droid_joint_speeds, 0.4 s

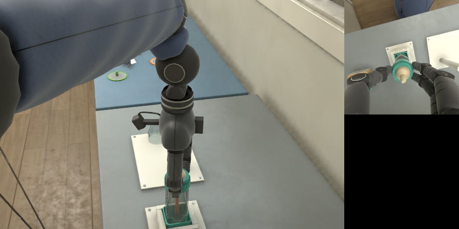R joints 130 51 -123 126 -76 19 86, 611 -302 155, 1 0 -100, 27 96 0, 45, tips 0 -34 176, 15 34 178, -15 34 178. Torso joints 584. Camera 494 -882 699, 15 82 -55, 98 -18 0

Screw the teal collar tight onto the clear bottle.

[-0.05, 0.01, 0.07, 0.01, -0.05, -0.02, 1.79, 0.80, 0.000, 0.000, 0.000, 0.000, 0.000, 0.000, 0.000, 0.000, 0.000, 0.001]
